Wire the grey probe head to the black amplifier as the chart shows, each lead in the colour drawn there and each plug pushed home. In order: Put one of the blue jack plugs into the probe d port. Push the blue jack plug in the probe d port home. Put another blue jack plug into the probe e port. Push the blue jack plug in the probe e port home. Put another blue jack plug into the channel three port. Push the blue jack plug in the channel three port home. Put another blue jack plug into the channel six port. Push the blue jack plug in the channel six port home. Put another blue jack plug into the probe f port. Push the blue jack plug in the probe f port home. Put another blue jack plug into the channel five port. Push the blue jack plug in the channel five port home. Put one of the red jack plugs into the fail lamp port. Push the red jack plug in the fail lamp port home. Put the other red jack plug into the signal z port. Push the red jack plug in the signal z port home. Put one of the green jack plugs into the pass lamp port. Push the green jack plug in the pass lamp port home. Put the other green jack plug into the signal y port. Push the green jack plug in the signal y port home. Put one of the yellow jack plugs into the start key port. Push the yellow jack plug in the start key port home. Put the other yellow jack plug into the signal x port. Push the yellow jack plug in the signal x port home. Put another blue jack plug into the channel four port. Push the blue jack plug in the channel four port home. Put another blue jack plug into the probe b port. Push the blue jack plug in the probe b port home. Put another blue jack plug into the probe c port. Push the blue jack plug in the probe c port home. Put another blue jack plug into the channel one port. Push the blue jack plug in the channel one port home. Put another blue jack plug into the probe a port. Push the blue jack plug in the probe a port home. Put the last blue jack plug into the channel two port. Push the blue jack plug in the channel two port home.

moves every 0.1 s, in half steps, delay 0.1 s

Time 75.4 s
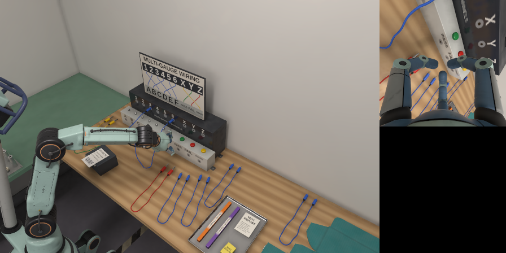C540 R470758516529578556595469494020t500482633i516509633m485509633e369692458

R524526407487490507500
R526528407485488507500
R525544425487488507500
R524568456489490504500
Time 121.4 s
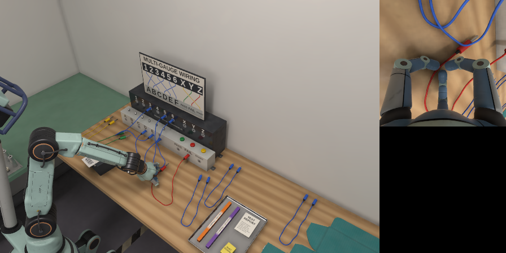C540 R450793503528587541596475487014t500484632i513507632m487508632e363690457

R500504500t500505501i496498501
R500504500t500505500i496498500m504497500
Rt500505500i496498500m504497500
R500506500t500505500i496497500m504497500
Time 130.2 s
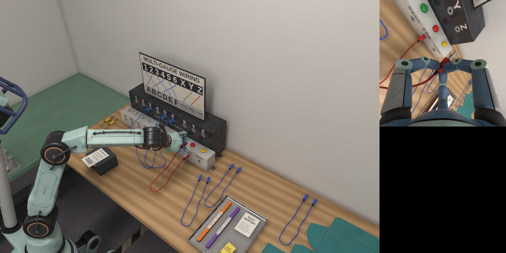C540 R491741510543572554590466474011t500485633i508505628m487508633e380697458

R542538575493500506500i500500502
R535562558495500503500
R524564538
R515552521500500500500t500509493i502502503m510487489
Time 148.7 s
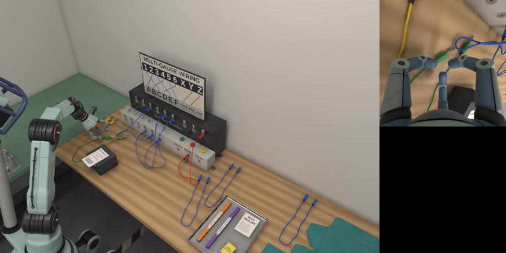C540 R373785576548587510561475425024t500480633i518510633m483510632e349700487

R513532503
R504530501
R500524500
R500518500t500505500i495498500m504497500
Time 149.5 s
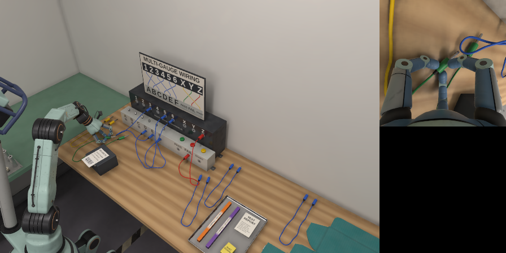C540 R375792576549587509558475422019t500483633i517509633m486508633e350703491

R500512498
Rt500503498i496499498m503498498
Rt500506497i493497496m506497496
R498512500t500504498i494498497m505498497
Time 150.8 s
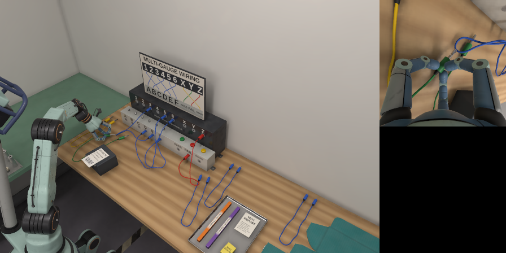C540 R375785576550586511560475424013t500484632i511506630m488509632e350700487

R500422508505468485500i499500500m508491493
R500404510507460482500
R500394510508456482500
R502394512510454481500
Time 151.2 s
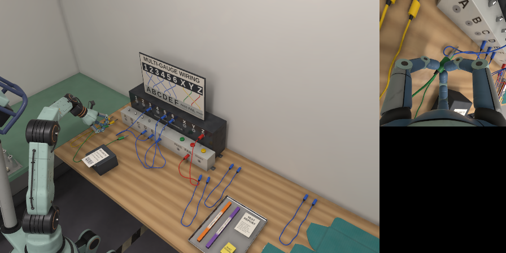C540 R375767579554579527574470441012t500484633i510505630m488509632e350694476

R502394512513454483500t500507495i500500501m507490492
R502394512515456483500
R502394510515456485500i500501502
R502394510516454487500m507489492
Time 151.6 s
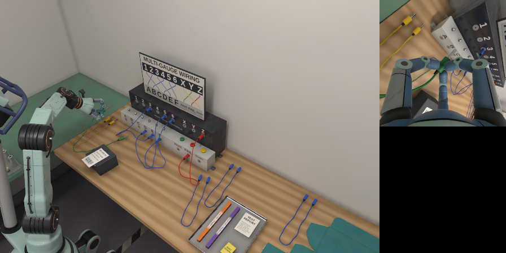C540 R375743583550569553586464465012t500484633i510505630m488509632e351689461

R502392512518454488500t500508494m508489491
R504394511518454490500t500509494i499499500m509488490
R502394512521454492500t500510493i497498499m511488489
R502396510521456492500t500511492i497498498m511487488
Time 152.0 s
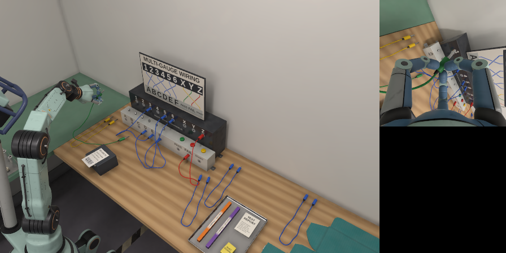C540 R375720586533557575591459491013t500484633i510506631m487508632e352686450

R502414508517466492500
R501434504513476495500t500510493i497498499
R498444502512480498500t500509493i500500501m509488490
R498444498512478498500t500507495i503501503m507490492
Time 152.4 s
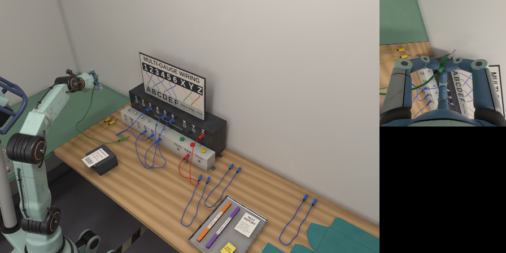C540 R375702588516547587589456507012t500484633i510506630m487508632e351686447

R493428495514474499500m508489491
R488406492516472499500t500509494i502501502
R483396487518472500500
R478396482520472500500t500510493i499500500m509489490
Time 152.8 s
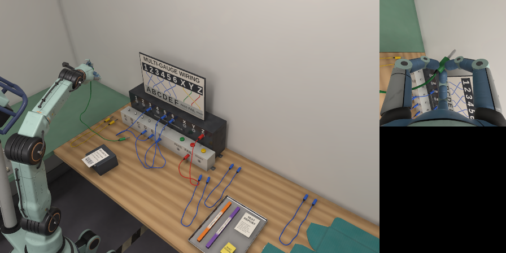C540 R373684586499537593587454519014t500484633i512506632m487508632e351686447

R474400475520478500500t500510492i498499499m511488489
R472400471519482502500t500511492i496498498m512487488
R469402470517482505500t500509494i499499500m510488490
R471404469517482505500t500510493i498498499m510488489
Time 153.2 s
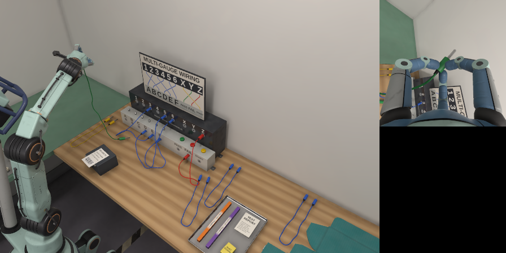C540 R367662581484523596583451526013t500484633i512506631m487508632e350686447

R474404465517482505500i498498499m511487488
R481404459517484505500
R494414452515486503500
R507428445513488503500
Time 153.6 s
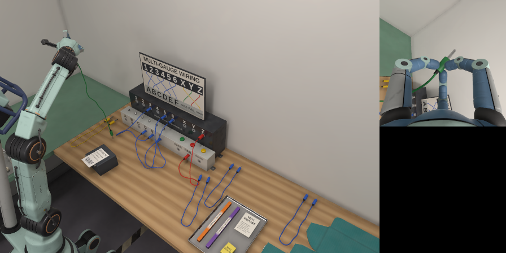C540 R362640573471511595582451530013t500484633i511506631m487508632e351686450

R518446447511490502500
R525464452507494503500i498499500
R531480455504496501500
R537486453
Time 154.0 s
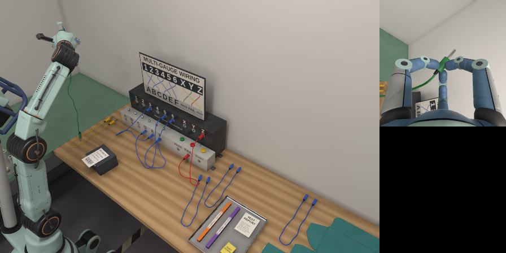C540 R366630561466504594581450532013t500484633i511506631m487508632e350686450

R542492455502498502500
R542498458
R544502458
R544502458
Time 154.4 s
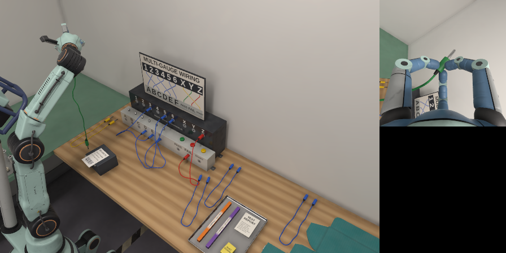C540 R375628551464503593580450532013t500484633i511506632m487508632e349686451

R544502458498500500500t499511492i499499500
R546502458
R546502458
R546502458
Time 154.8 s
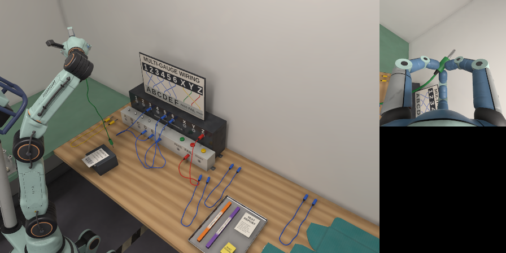C540 R384628541464503593580450533013t500484633i511506632m487508632e352687454

R546502456
R542502458
R528502476500502500500
hold
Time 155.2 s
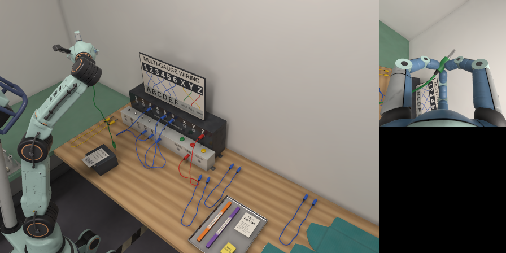C540 R393628531465503593580450532013t500484633i511506632m487508632e358688454

Rt499509493i500499500m509489490
Rt500507495i501500501m507490492
Rm508490492
Rt500508494m509490491
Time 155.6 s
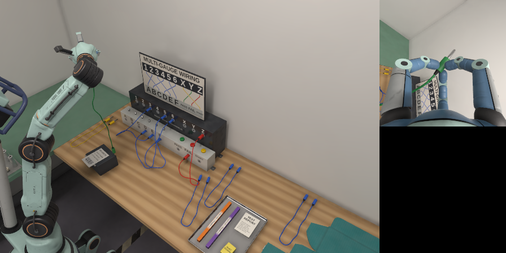C540 R394628531465503594581450532013t500484633i512506632m487508632e358688454

hold
R507500492
R524500477
R539502461500502500500
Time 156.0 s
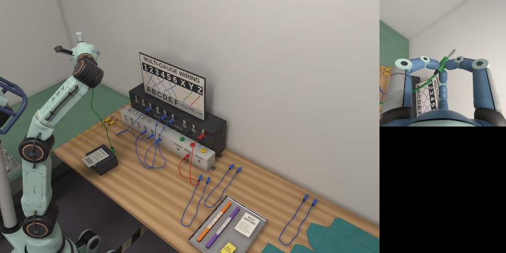C540 R395628530465503594581450532014t500484632i512506632m487508632e360689454

R544500456500504500500t500509494
R542500457500506500500t500510493i498499499m510489490
R544500456500508500500i497498498m511488489
R542500457500508500500i496498498m511487488
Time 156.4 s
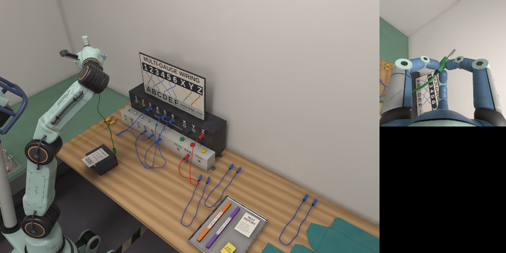C540 R405628520469503595582450528014t500484632i512506632m487508632e366690451

R542500455500510500500i498498499m510488489
R542500455500512500500t500507495i501500501m507490492
R542500457500514502500
R542502457500518500500t500508494m508490491
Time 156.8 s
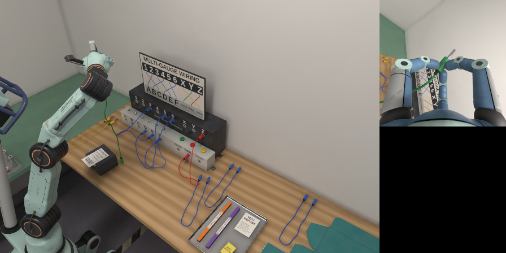C540 R414628510477504597584450521013t500484632i512506631m487508632e371691448

R542506457500520500500
R540510457500520500500t500509494m509489491
R540516459498522500500t500510494i498499500m510489490
R542526457494524499500t500509494i499500500m509489491
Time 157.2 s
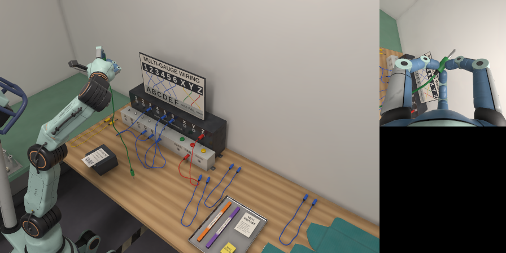C540 R424630500492504600586450509014t500484632i513506632m487508632e368690446

R545544452492528500500i498499499m510489490
R551560449490532500500t500510493i497498498m511488489
R547574451486532501500i496498498
R546584454482532504500
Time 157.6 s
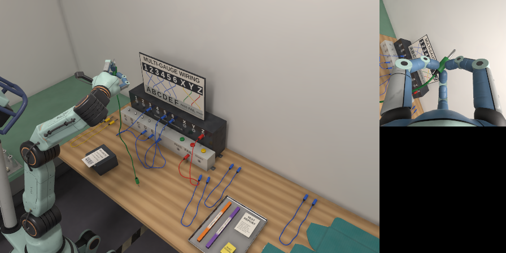C540 R434640490513509599587450493014t500484632i512506631m487508632e359688449

R544588456482530504500i497499499
R542586458482526504500
R544588458483526506500
R544588456483524508500i499500500m510487489
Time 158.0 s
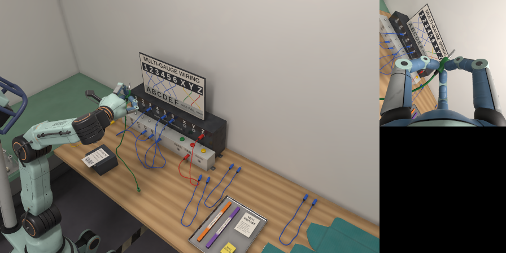C540 R445660480533521592585451481013t500484632i511506631m487508632e352687453

R542586458485520507500
R544586458485520507500
R544584458483520508500
R542586457483520508500
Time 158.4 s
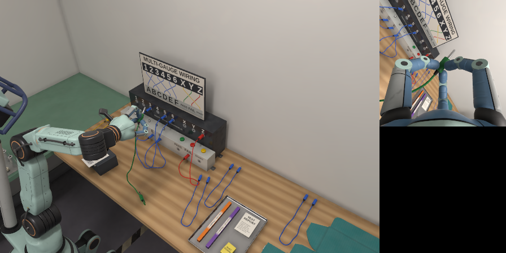C540 R455680470545532583584453473013t500484632i511506631m487508632e352687454

R544588456486518509500
R544588458488518509500
R542584465488518509500t499510493i500500501
R532580487486516511500
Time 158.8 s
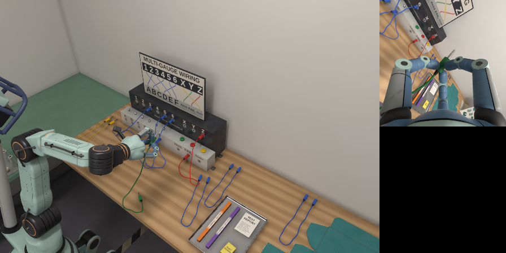C540 R464699461553543573583455466013t500484632i511506631m487508632e354687453

R513570534486510511500
R497562576488504509500
R491558592489500508500
R492556589489500508500
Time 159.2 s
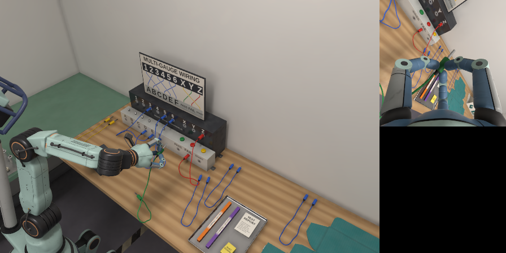C540 R467715470553553566584458466013t500484632i511506631m487508632e349687454

R492556588489500508500
R491558592490500510500
R493558591490500510500
R493558591489500508500
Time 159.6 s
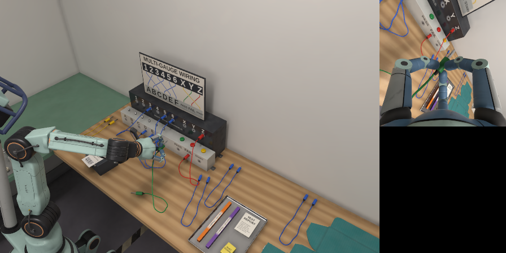C540 R465728490549562561587461469013t500484632i511506631m487508632e347686454

R493560591489500508500
R494562589490500510500
R499570584492500510500
R503576575491500508500
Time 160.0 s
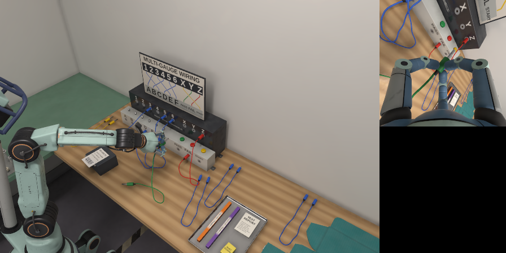C540 R464742509545570555589464472013t500484632i511506631m487508632e352687454

R508584566493500506500
R513590554495500505500
R519598543497498505500
R519598533496498503500
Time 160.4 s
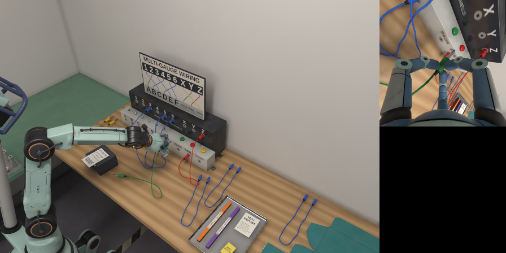C540 R466761522542575552591467474013t500484632i511506631m487508632e363691458

R517590525496500503500
R511576524
R501558524
R494540520500500500500m510488490
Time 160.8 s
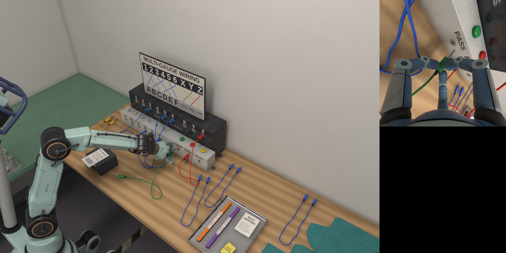C540 R469780528540576550591468475013t500484632i511506631m487508632e372695463

R494520511t500508496i494497496m509494494
hold
hold
Rm509493493
